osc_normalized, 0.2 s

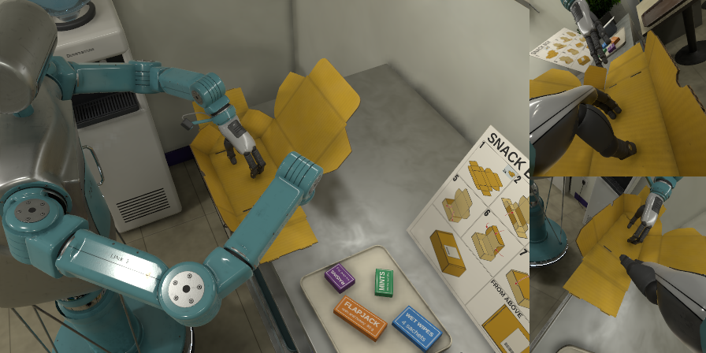R 554 -258 918, 1 -28 -96, 11 96 -27, 29, tips 55 104 74, 27 143 97, 4 153 102. L 517 12 867, 0 0 -100, -51 86 -1, 58, tips 14 -8 124, 21 -82 125, 4 -80 125. Base. Camera 357 -879 1788, 16 66 -73, 94 -32 -8

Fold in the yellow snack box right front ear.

[-0.184, -0.208, -0.072, 0.116, 0.027, 0.006, 0.38, 0.000, 0.000, 0.000, 0.000, 0.000, 0.000, 0.000, 0.000, 0.000, 0.000, 0.000, 0.000, 0.000, 0.000, 0.000, 0.10, 0.000, 0.000, 0.000, 0.000, 0.000, 0.000, 0.000, 0.000, 0.000, 0.000, 0.000, 0.000]
